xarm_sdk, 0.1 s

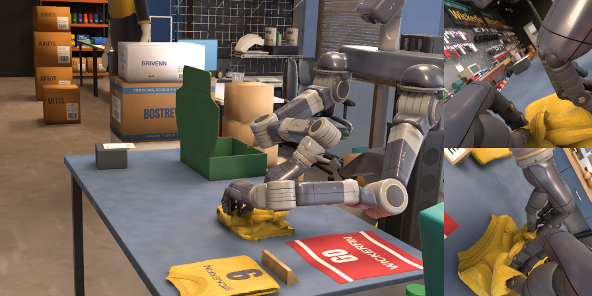R 455 111 864, 1 -24 -97, 100 5 0, 2, tips 15 40 124, 22 58 125, 5 57 126, -13 52 122, -28 53 109. L 574 102 863, 0 -56 -83, -18 82 -55, 0, tips 15 -37 125, 21 -52 126, 6 -53 127, -13 -47 122, -27 -49 109. Base. Camera 1233 1411 1385, -41 -88 -23, -91 41 3
right.set_servo_cartesian([455.3, 110.7, 864.5, 180.0, 14.1, 93.1])
right.set_gripper_position(17)
right.move_thumb(14.9, 40.5, 124.3)
right.move_index(21.9, 57.9, 125.0)
right.move_middle(4.8, 56.9, 125.6)
right.move_ring(-13.1, 52.1, 122.2)
right.move_little(-28.1, 53.1, 109.3)
left.set_servo_cartesian([573.7, 101.7, 863.2, -146.3, -5.8, -171.7])
left.set_gripper_position(2)
left.move_thumb(15.3, -37.5, 124.6)
left.move_index(21.2, -52.3, 126.2)
left.move_middle(6.2, -53.1, 126.7)
left.move_ring(-12.6, -47.1, 121.8)
left.move_little(-27.3, -49.1, 109.3)
base.move(0.0, 0.0, 0.0)

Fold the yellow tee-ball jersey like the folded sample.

right.set_servo_cartesian([453.4, 115.1, 850.1, 179.9, 14.4, 93.0])
right.set_gripper_position(0)
right.move_thumb(20.4, 77.8, 103.0)
right.move_index(20.1, 39.7, 116.9)
right.move_middle(5.0, 44.3, 120.0)
right.move_ring(-12.9, 52.3, 121.8)
right.move_little(-28.0, 53.1, 109.3)
left.set_servo_cartesian([575.3, 105.4, 849.6, -145.3, -5.9, -171.8])
left.set_gripper_position(0)
left.move_thumb(20.4, -76.4, 103.0)
left.move_index(18.2, -28.2, 114.1)
left.move_middle(4.8, -39.5, 118.9)
left.move_ring(-12.6, -47.8, 121.8)
left.move_little(-27.9, -49.2, 109.2)
